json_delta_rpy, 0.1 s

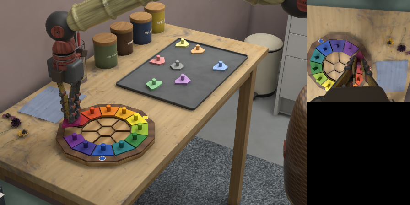R 839 114 933, 1 0 -100, 97 -24 1, 13. Base. Camera 339 1233 1721, 18 -83 -53, -98 -21 0

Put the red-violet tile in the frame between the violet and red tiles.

{"arm": {"position": {"x": 0.2, "y": -0.2, "z": -6.2}, "grip": 0.00}}
